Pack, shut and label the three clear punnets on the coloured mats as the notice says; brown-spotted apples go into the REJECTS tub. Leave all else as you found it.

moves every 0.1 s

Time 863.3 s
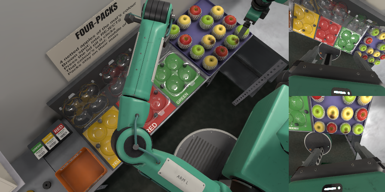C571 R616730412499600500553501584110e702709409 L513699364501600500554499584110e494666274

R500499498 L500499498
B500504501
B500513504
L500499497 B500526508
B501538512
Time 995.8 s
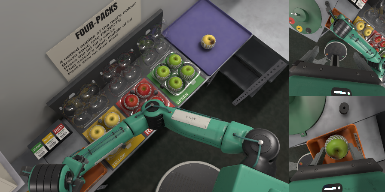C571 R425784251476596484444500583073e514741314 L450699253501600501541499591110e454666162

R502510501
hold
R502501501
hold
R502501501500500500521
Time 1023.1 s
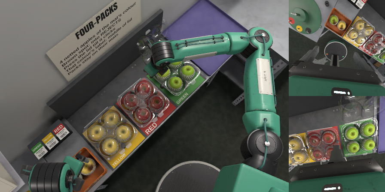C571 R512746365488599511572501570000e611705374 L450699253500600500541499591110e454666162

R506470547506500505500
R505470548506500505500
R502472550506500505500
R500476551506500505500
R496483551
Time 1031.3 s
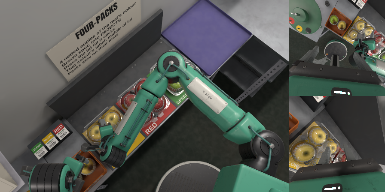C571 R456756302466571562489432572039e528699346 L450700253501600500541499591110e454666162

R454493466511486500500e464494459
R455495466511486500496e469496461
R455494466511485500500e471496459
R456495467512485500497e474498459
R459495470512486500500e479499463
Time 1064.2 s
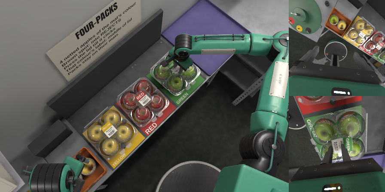C571 R543773379501600498431502572026e634704368 L451699253500600500541499591110e454666162

R502495499502500502516
R501494499
hold
hold
R498500501501500500495
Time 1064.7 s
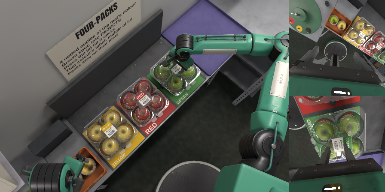C571 R543772379500600500430500572042e636704368 L450699253500600500541499591110e454666162

R494501506
R493504507
R496507504
R499506500
R501504499
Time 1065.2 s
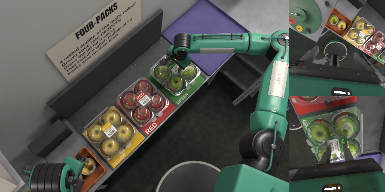C571 R540773382500600500430500572037e633703369 L451699253500600501541499591110e454666162

hold
hold
hold
hold
R502493497501500501500
R505481494502500502500
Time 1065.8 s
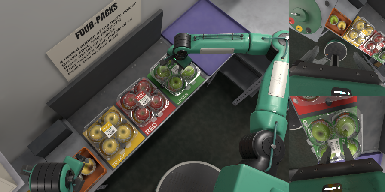C571 R540772381499600501430499572037e633704369 L450700253501600500541500591110e454666162

R513467488506500506500
R520459484509500508518e537508482
R527455489507500506500e534511482
R529454499502500503530e526511485
R529456506e519508488
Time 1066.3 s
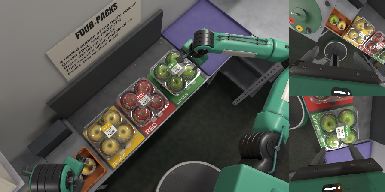C571 R553750378490599510431485571073e650708361 L451699253500600501541499591110e454666162

R528460508499500500507e515507490
R523466506e510506493
R517475503e506504496
R509487500e501501499
R503495499e498500501
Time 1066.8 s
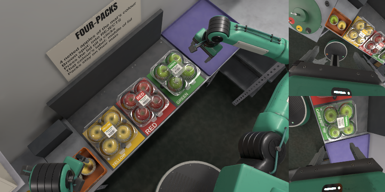C571 R562737381490599510431486571080e655711357 L450699253500600500541499591110e454666162

hold
hold
hold
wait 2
R500498496
hold
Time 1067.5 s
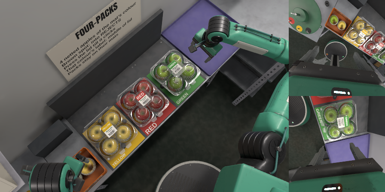C571 R562738381490599510431486571080e655711357 L450699253500600500541499591110e454666162

R500499497
R500499498
hold
hold
hold
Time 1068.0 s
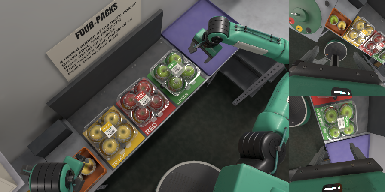C571 R561737381490599510431486571080e655711357 L450699253500600500541499591110e454666162

hold
hold
hold
hold
hold
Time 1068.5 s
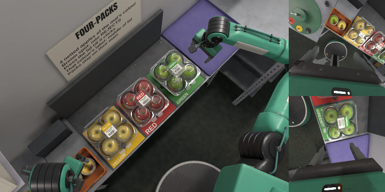C571 R561737381490599510431486571080e655711357 L450699253500600500541499591110e454666162

done
